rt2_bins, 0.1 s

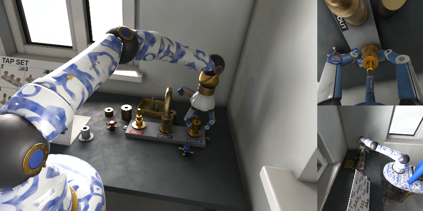R 620 -186 69, 0 9 -100, 84 -55 -4, 45, tips 0 -31 146, 26 15 147, -27 15 146. Base. Camera -78 -299 564, 79 32 -52, 40 -91 6

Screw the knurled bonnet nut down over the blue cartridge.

0 129 128 128 128 128 169 174 128 128 128 128 128 128 128 128 128 128 128 128
